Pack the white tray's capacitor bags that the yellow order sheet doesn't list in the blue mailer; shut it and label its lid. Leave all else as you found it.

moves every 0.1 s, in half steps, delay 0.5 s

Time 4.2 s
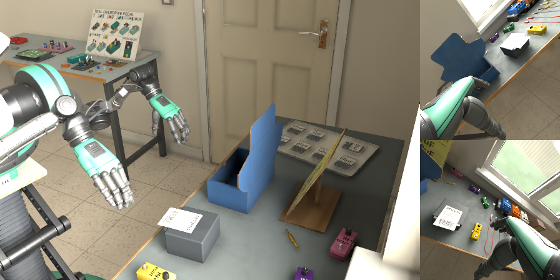C530 R434643442500600500578500437096t515488623i521606624m504606625r487607622l472604602e352610401 L457660539499600500422499563096t515512623i521394624m504394625r487393622l472396602e386663592

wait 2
R498504504507502499500
R498508510518504499500e493506493
R496512517531508499500e488508487
R496514525543512496500e484514482
R493514534557518497500e476522476
R491508538568524501500e470524473
R489498542581532503500e466526471
R488486543590538507500e461532468
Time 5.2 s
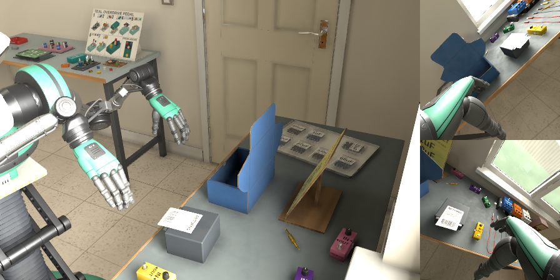C530 R434644444501600509576505436096t515488623i521606624m504606625r487607622l472604602e351611399 L457660539499600500422499563096t515512623i521394624m504394625r487393622l472396602e385663592

R488468538600546512500e454534467
R490452528611552518500e448536466
R492432512619558527500e441536467
R495418488627562536500e435538470
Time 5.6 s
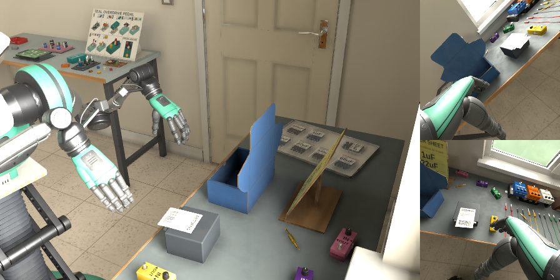C530 R432646453506587549567533433096t515488623i521606624m504606625r487607622l472604602e345616394 L457660539499600500422499563096t515512623i521394624m504394625r487393622l472396602e385663592

R499410460634564546500e429536472
R503412429639564552500e423536475
R506418400644562558500e419532479
R503434373649560560500e417530483
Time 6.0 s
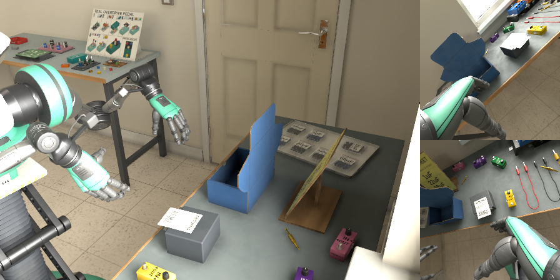C530 R431637462527533591540582459096t515488623i521606624m504606625r487607622l472604602e335623387 L457660539499600500422499563096t515512623i521394624m504394625r487393622l472396602e386664592

R499454350651556563500e416526487
R492480337654550560500e415522493
R483502332653548556500e417514497
R471528334650548550500
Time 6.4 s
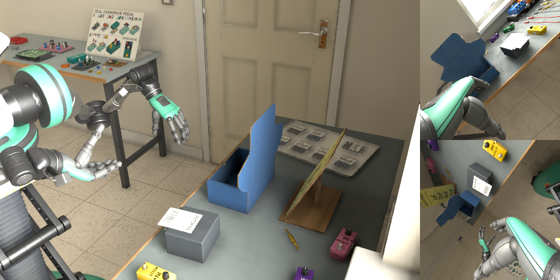C530 R433616451569466564507591540096t515488623i521606624m504606625r487607622l472604602e319630382 L457660539499600500422499563096t515512623i521394624m504394625r487393622l472396602e385663592

R460546345647546543500
R450562359641546537500
R443574374632546532500
R436578393622548527500e436486510
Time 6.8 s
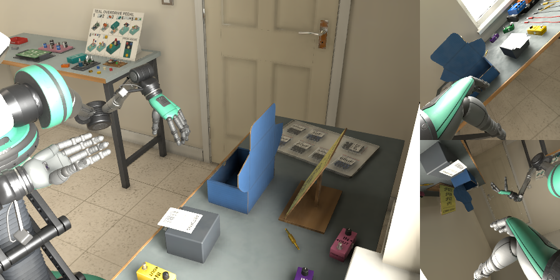C530 R433608417596475490513507599096t515488623i521606624m504606625r487607622l472604602e302633380 L457660539499600500422499563096t515512623i521394624m504394625r487393622l472396602e386663592

R432578413612548523500e441482510
R430574431600548518500e448482512
R432572446587546516500
R437562460572542513500
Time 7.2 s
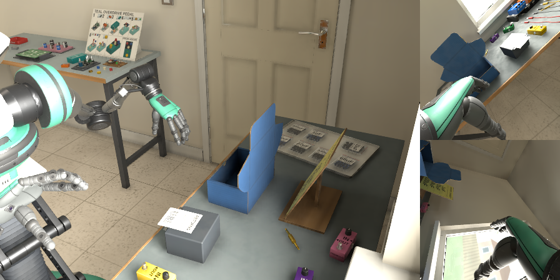C530 R424621384586535462551430550096t515488623i521606624m504606625r487607622l472604602e286633381 L457660539499600500422499563096t515512623i521394624m504394625r487393622l472396602e385663592

R445554472559536511500
R453542481546530509500
R464530487535524509500
R475520493524516505500
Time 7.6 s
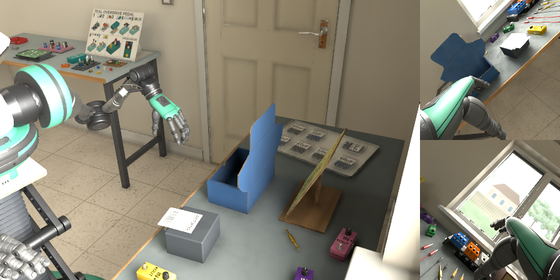C530 R409639368567571479565430470096t515488623i521606624m504606625r487607622l472604602e275629384 L457660539499600500422499563096t515512623i521394624m504394625r487393622l472396602e385663592

R487510498511508503500
hold
R500498500
hold
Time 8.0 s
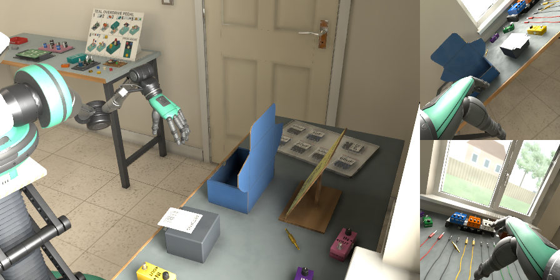C530 R397650363559581495556455431096t515488623i521606624m504606625r487607622l472604602e270626385 L457660539499600500422499563096t515512623i521394624m504394625r487393622l472396602e385663592

hold
B500501500
B501505500
B502512500
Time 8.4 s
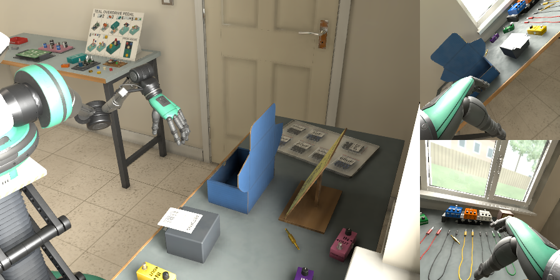C530 R395652362557582498553462424096t515488623i521606624m504606625r487607622l472604602e269626386 L457660539499600500422499563096t515512623i521394624m504394625r487393622l472396602e385663592

B502521500
L504502504 B503529500
B504535500
B505541500
B506547500
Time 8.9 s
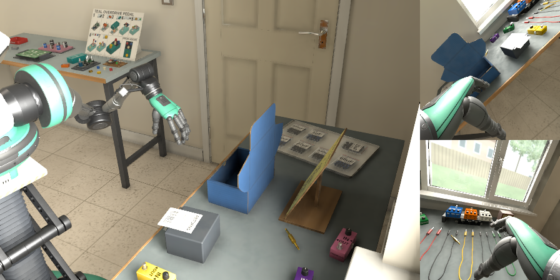C530 R396652363557582498553462424096t515488623i521606624m504606625r487607622l472604602e271626387 L458660540500600501422499563096t515512623i521394624m504394625r487393622l472396602e387663594

B507552500
B507557500
B507561500
B508564500
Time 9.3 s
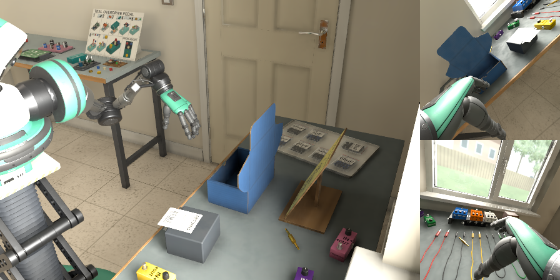C530 R406652374557582498553462424096t515488623i521606624m504606625r487607622l472604602e281626397 L468660551499600501422499563096t515512623i521394624m504394625r487393622l472396602e397663604

B508566500
B508568500
B508569500
B508568501
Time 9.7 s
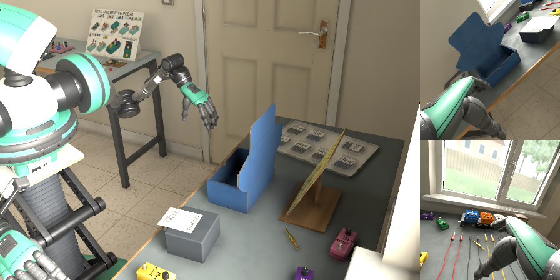C530 R424652390557582498553462424096t515488623i521606624m504606625r487607622l472604602e298626414 L485660567499600501422499563096t515512623i521394624m504394625r487393622l472396602e414663620

B508566501
B508564500
B508562499
B507558500
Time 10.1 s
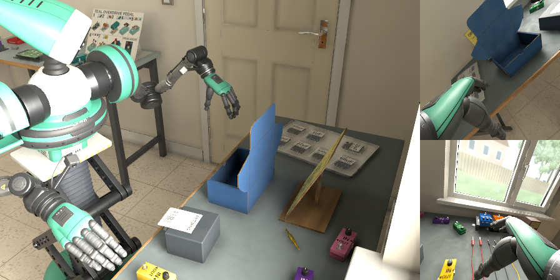C530 R444652410557582498553462424096t515488623i521606624m504606625r487607622l472604602e318626434 L506660587499600501422499563096t515512623i521394624m504394625r487393622l472396602e435663640

B506553500
B506548500
B505542500
B504536500
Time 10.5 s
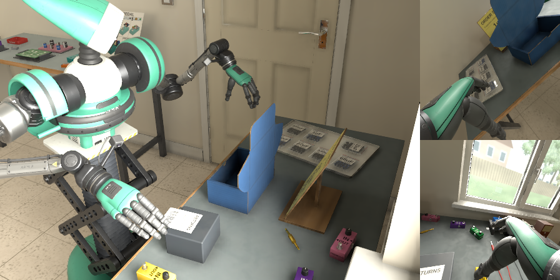C530 R464652430557582498553462424096t515488623i521606624m504606625r487607622l472604602e338626453 L526660607499600500422499563096t515512623i521394624m504394625r487393622l472396602e455663660

B503529500
B503522500
B502514500
B501506500
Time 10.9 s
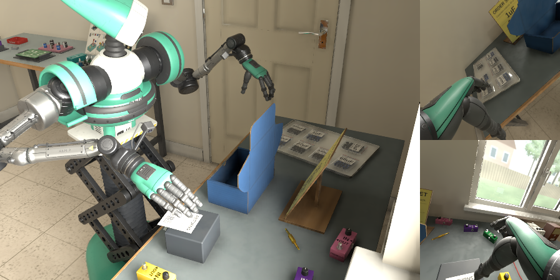C530 R479651445557582498553462424096t515488623i521606624m504606625r487607622l472604602e353626468 L541660622499600500422499563096t515512623i521394624m504394625r487393622l472396602e470663674

hold
hold
hold
hold
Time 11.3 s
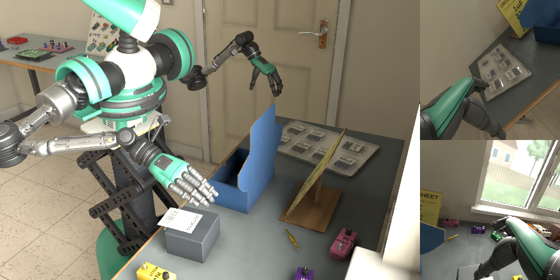C530 R487651452557582498553462424096t515488623i521606624m504606625r487607622l472604602e360626475 L548660629499600500422499563096t515512623i521394624m504394625r487393622l472396602e477663681

hold
hold
hold
L507500493t500499500i500501500m500502500r500502500l500501501
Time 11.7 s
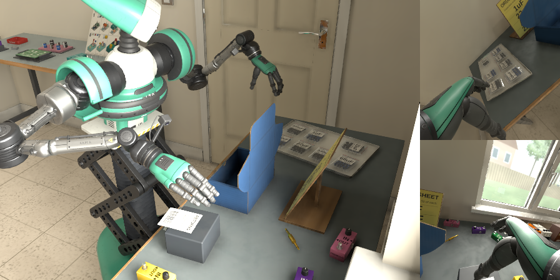C530 R486652451557582498553462424096t515488623i521606624m504606625r487607622l472604602e361626475 L548660628499600501422499563096t515512623i521394624m504394625r487393622l472396602e477663681

L519504485t500493501i500507501m500507500r500507500l500505503
L538508471500498500500t500489501i500512501m500512500r500512500l500508504
L554512459499496499500t500485501i500514501m500512500r500512500l501508504
L568516447499496499500t500487500i500512500m500512500r500512500l501508504
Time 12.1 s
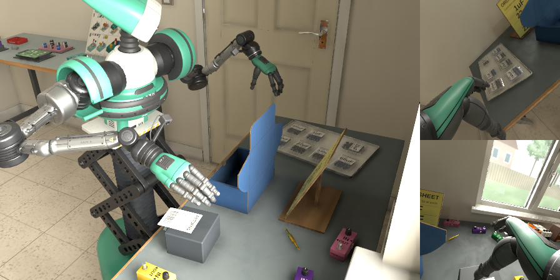C530 R486652451557582498553462424096t515488623i521606624m504606625r487607622l472604602e361626475 L548660628499600500422499563096t515512623i521394624m504394625r487393622l472396602e477663682

L578518440499496499500t500489500i500510500m500512500r500512500l500507503
L582518436499494499500t500495500i500502500m500502500r500507500l500508502
L582516436497494497500t500497500i500501500m500501500r500501500l500505501
L581516435499496496500m500501500r500502500l500504500
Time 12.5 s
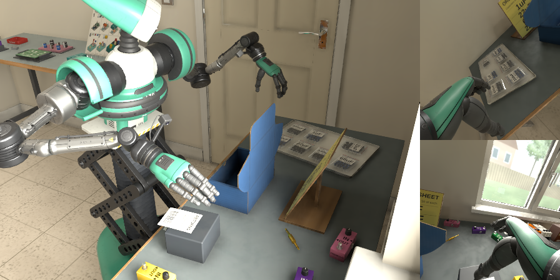C530 R486652452557582498553462424096t515488623i521606624m504606625r487607622l472604602e361626475 L555662623499600500421499562080t515501624i521406626m504405625r488404622l472403606e484660682

L580518436499496496500t500493500i500504500m500504500
L572516443497496497500t500499500i500502500m500502500r500502500
L565512455497494497500t500498500e550472463
L564512458497494497500t500502500i500501500m500501500e541530438
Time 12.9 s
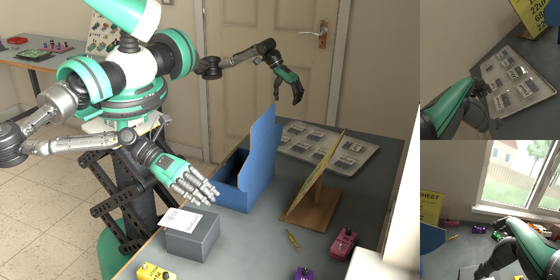C530 R486652451557582498553462424096t515488623i521606624m504606625r487607622l472604602e361626475 L572666610499600500419499559063t515491624i521414626m504412625r488415622l473413609e499650680

L572516446497496497500e544558412
L578518434497496497500
L581518432497496497500m500501500
L581516432499496496500
